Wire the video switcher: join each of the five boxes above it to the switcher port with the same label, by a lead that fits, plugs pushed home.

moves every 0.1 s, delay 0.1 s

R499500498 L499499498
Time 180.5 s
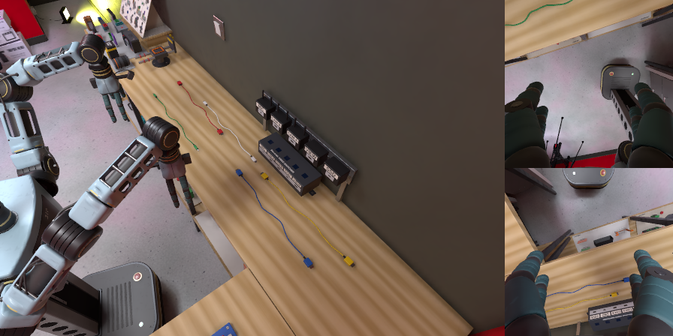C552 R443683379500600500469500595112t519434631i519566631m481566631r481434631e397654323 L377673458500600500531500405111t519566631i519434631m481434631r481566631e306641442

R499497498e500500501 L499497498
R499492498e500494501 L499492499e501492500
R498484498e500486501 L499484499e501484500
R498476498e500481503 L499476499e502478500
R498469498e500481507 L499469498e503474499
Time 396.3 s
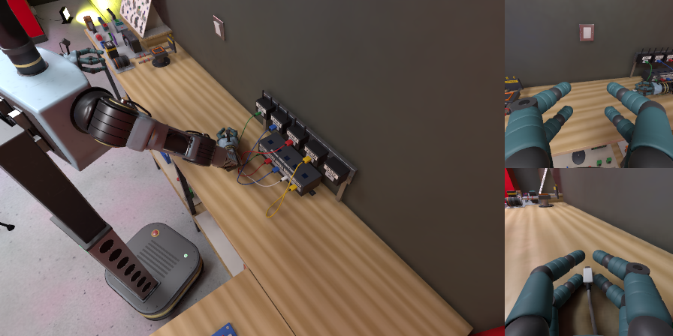C552 R468744495482521596598500518006t519489632i519512631m481513632r481485632e458670402 L339671529589521540541500409044t519530631i519470631m481470631r481530631e276587485

Rt500500499i500499500m500497499r500504499
Rt500499500r500505499
Rt500487501i500511501
Rt500482500i500515500
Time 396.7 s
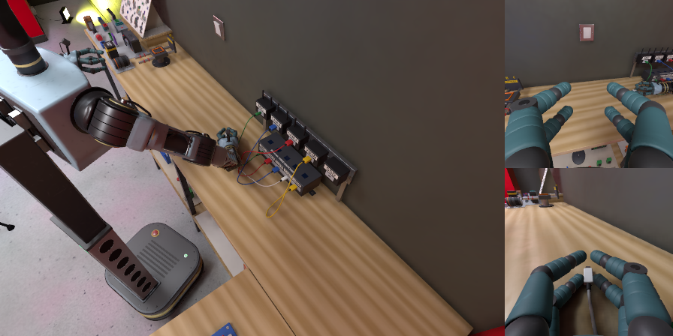C552 R468744495482521596598500518005t519489631i519510631m481513631r481486632e458670402 L339671529589521540541500409044t519530631i519470631m481470631r481530631e276587485

Rt500485500i500515500m500497499
Ri500511500
hold
hold
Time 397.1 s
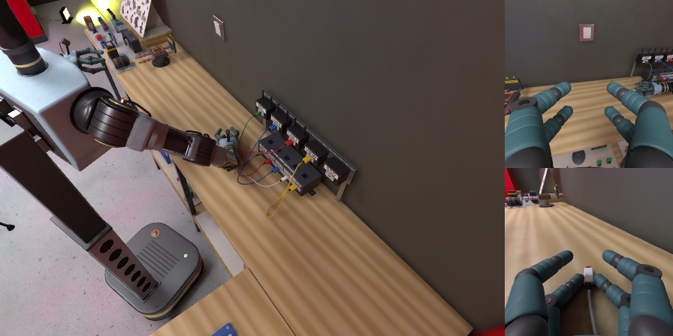C552 R468744495482521596598500518038t519472631i519527631m481513632r481486632e458670402 L339671529589521540541500409044t519530631i519470631m481470631r481530631e276587485

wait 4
Rt500507500i500492500m500499500r500503499
R500500498t500512500i500488500
Rt500512500i500487500
Rt500509500m500497499
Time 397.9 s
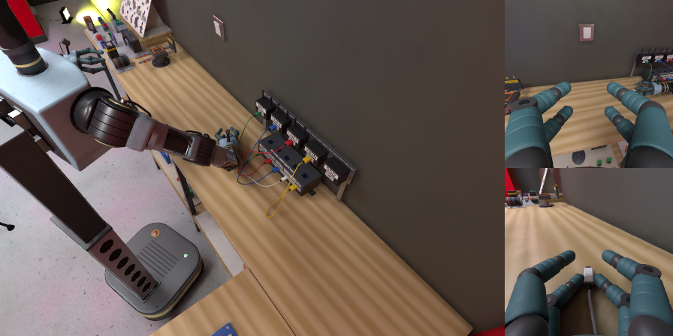C552 R468744495482521596598500518028t519478631i519522631m481514632r481486632e458670402 L339671529589521540541500409044t519530631i519470631m481470631r481530631e276587485

Rt500510496i500484493m500478491r500522491
Rt500523487i500465477m500458472r500543472
Rt500532477i500455458m500448450r500553449
Rt500525482i500465468r500552450
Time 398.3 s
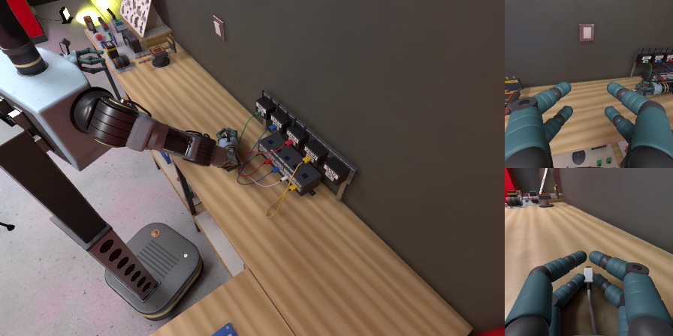C552 R468744495482521596598500518000t519493627i519503626m481511632r481488632e458670402 L339671529589521540541500409044t519530631i519470631m481470631r481530631e276587485

Rt500492503i500499501
Rt500478505i500522506
Rt500479504i500521506
Ri500520504
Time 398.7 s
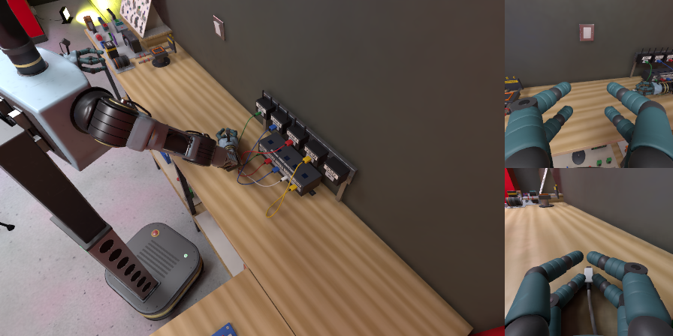C552 R468744495482521596598500518022t519477631i519515630m481511632r481489632e458670402 L339671529589521540541500409044t519530631i519470631m481470631r481530631e276587485

Ri500513501
hold
hold
hold
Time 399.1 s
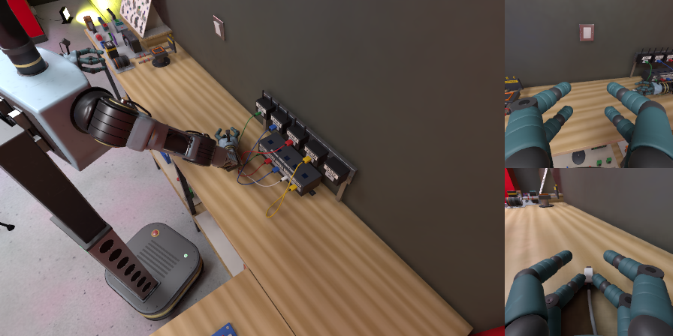C552 R468744495482521596598500518040t519471631i519528631m481511632r481489632e458670402 L339671529589521540541500409044t519530631i519470631m481470631r481530631e276587485

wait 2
R500490497
R501480494500501500500
R506469483500505500500
R509464471501508500500
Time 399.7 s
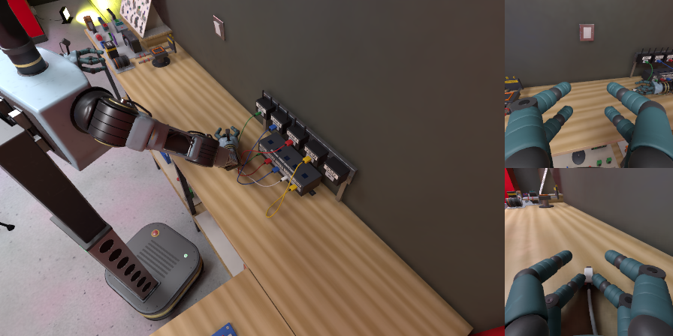C552 R468740495484521596599500517040t519471631i519528631m481511631r481489632e466666395 L339671529589521540541500409044t519530631i519470631m481470631r481530631e276587485

R513460458501511500500
R515459451501513500500
R518460446501514500500e517472436
R519462445501514500500e512469442
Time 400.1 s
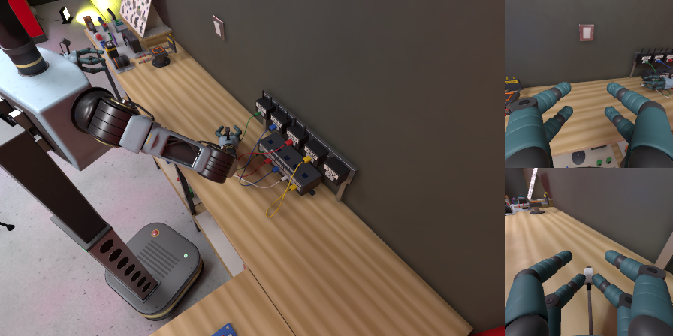C552 R473727481497522598600500503040t519471631i519528631m481511631r481489632e475657373 L339671529589521540540500409044t519530631i519470631m481470631r481530631e276587485

R521465444501515500500e509466449
R524468444501515500500
R529472444501515500500
R533475444501515500500
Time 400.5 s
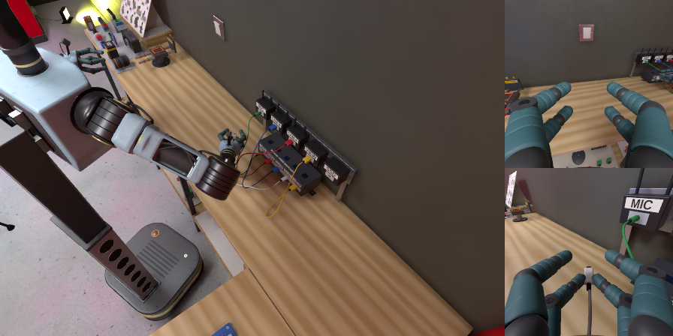C552 R481715462514521597599500485040t519471631i519528631m481511631r481488632e478645356 L339671529589521540541500409044t519530631i519470631m481470631r481530631e276587485

R537480445501515500500
R540484446501515500500
R543487448501516500500
R544489448501516500500
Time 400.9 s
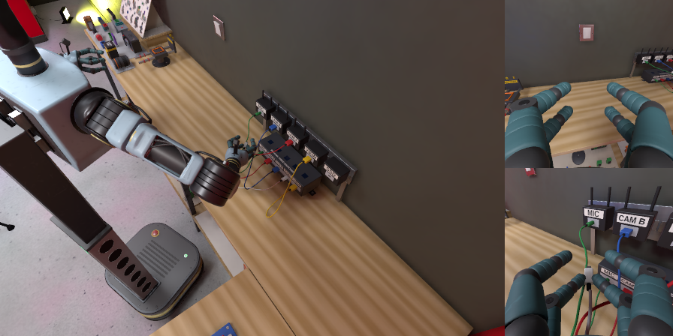C552 R493709446529521593596500471040t519471631i519528631m481511631r481489632e478636348 L339671529589521540541500409044t519530631i519470631m481470631r481530631e276587485

R544490448500516499500
R544489448500515499500
R544489448500515499500
R544489449500516500500
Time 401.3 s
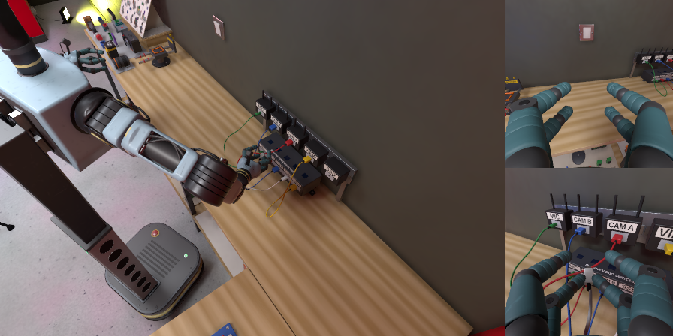C552 R511705426547521586588500452040t519471631i519528631m481511631r481488632e477625343 L339671529589521540541500409044t519530631i519470631m481470631r481530631e276587485

R545490450500516500500
R546491451501516499500
R549493453501516499500
R551496456500516499500
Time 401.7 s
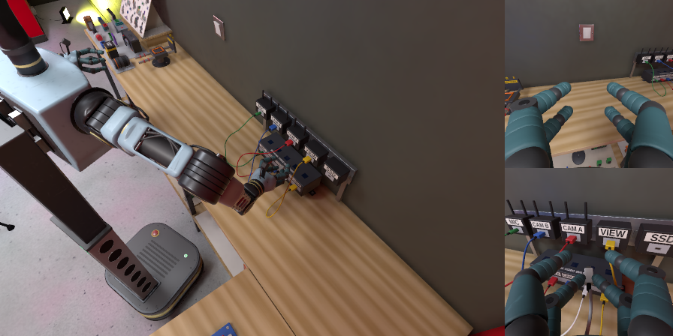C552 R527702409562521576577500437040t519471631i519528631m481511631r481489632e476620341 L339671529589521540541500409044t519530631i519470631m481470631r481530631e276587485

R554500464500515500500
R555504474500514500500
R551506488500513500500
R544506500500511500500
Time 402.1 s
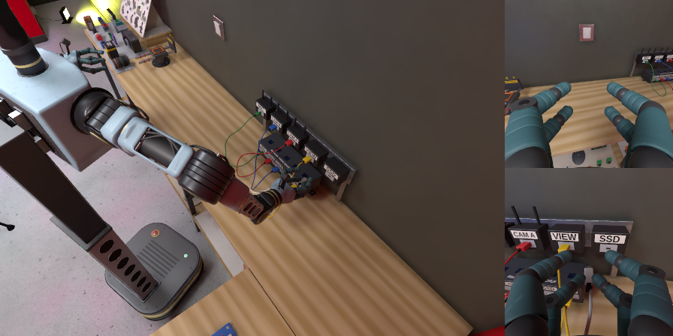C552 R546702397574520564566500425040t519471631i519528631m481511631r481489632e477624342 L339671529589521540541500409044t519530631i519470631m481470631r481530631e276587485

R535504508500508500500
R525502511
R514501509
hold
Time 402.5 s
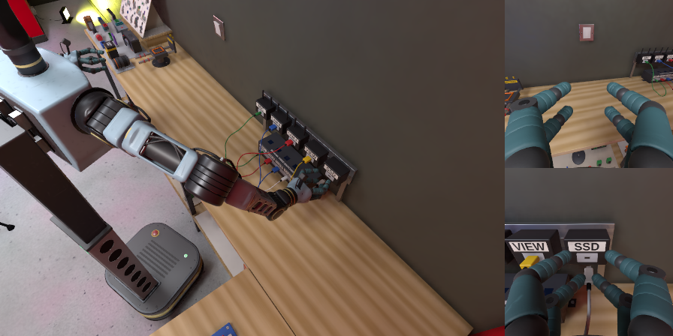C552 R558703400579520558559500420040t519471631i519528631m481511631r481488632e478630345 L339671529589521540541500409044t519530631i519470631m481470631r481530631e276587485

R501500501
hold
hold
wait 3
R498500500
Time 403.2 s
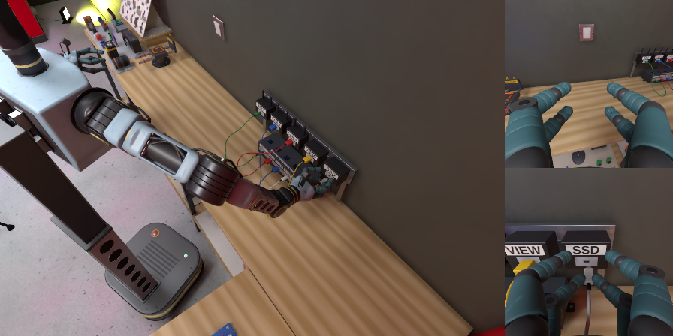C552 R559704400579521558559500419040t519471631i519528631m481511631r481488632e478630345 L339671529589521540541500409044t519530631i519470631m481470631r481530631e276587485

hold
hold
R499499500
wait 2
R500499500
R501499502499500500500
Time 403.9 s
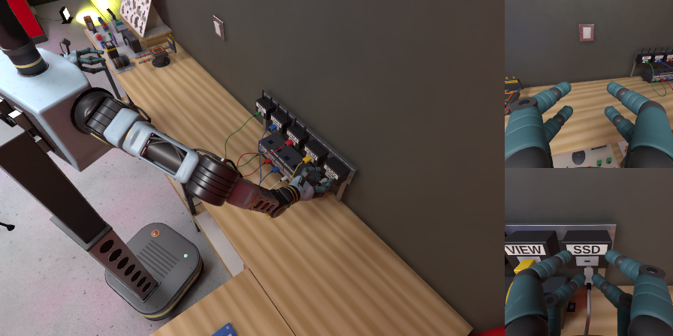C552 R559704401579521558559500419040t519471631i519528631m481511631r481488632e478630345 L339671529589521540541500409044t519530631i519470631m481470631r481530631e276587485

R502499503
R502499504499500501500
R502499504
R503499504
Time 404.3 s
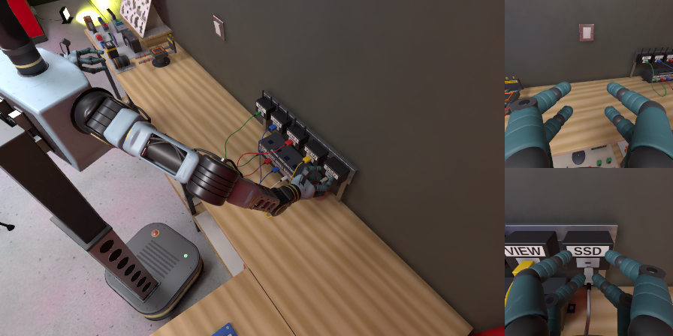C552 R560704402579522558559500419040t519471631i519528631m481511631r481488632e478630346 L339671529589521540541500409044t519530631i519470631m481470631r481530631e276587485

R503499503
R503499503
R503499503
R504499503
